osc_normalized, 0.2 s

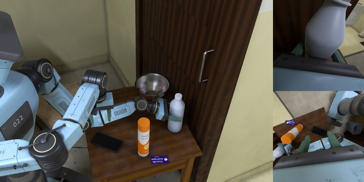R 303 214 969, -1 0 -100, -85 -53 0, 58. L 559 547 769, 88 34 -33, 36 -93 0, 78. Camera 727 -443 1818, -28 69 -67, 93 37 -1

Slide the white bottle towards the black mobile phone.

[0.000, 0.000, 0.000, 0.000, 0.000, 0.000, -0.06, 0.003, 0.000, 0.002, 0.001, 0.000, 0.005, -0.19]
